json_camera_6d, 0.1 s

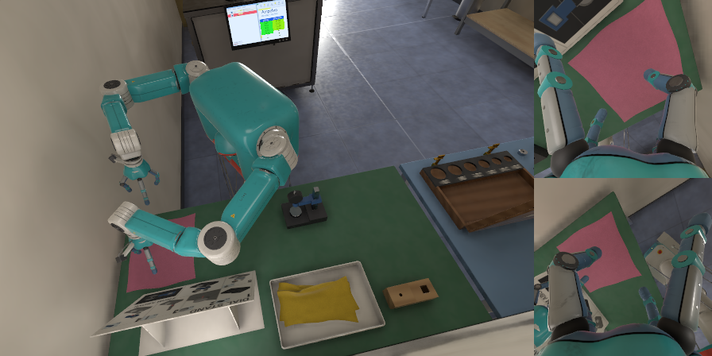R -463 30 939, -12 67 74, 88 -27 39, 77, tips 0 -45 123, 93 0 111, 0 45 123, -92 0 112. L -401 241 881, -2 61 79, -93 29 -24, 76, tips 0 45 123, 95 0 110, 0 -45 123, -96 0 108. Base. Camera 980, -7 -58 -81
{"right": {"position": [-0.463, 0.030, 0.939], "rotation": [-0.460, -0.693, 0.554, 0.880, -0.272, 0.390], "gripper": 0.077, "thumb": [0.000, -0.045, 0.123], "index": [0.093, 0.000, 0.111], "middle": [0.000, 0.045, 0.123], "ring": [-0.092, 0.000, 0.112]}, "left": {"position": [-0.401, 0.241, 0.881], "rotation": [0.374, 0.740, -0.559, -0.927, 0.286, -0.241], "gripper": 0.076, "thumb": [0.000, 0.045, 0.123], "index": [0.095, 0.000, 0.110], "middle": [0.000, -0.045, 0.123], "ring": [-0.096, 0.000, 0.108]}, "base": [0.000, 0.000, 0.000]}

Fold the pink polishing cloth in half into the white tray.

{"right": {"position": [-0.458, 0.070, 0.969], "rotation": [-0.416, -0.713, 0.565, 0.907, -0.284, 0.310], "gripper": 0.077, "thumb": [0.000, -0.046, 0.123], "index": [0.096, 0.000, 0.108], "middle": [0.000, 0.045, 0.123], "ring": [-0.096, 0.000, 0.108]}, "left": {"position": [-0.413, 0.278, 0.913], "rotation": [0.339, 0.755, -0.562, -0.940, 0.292, -0.176], "gripper": 0.076, "thumb": [0.000, 0.045, 0.123], "index": [0.096, 0.000, 0.109], "middle": [0.000, -0.045, 0.123], "ring": [-0.096, 0.000, 0.108]}, "base": [0.000, 0.000, 0.000]}
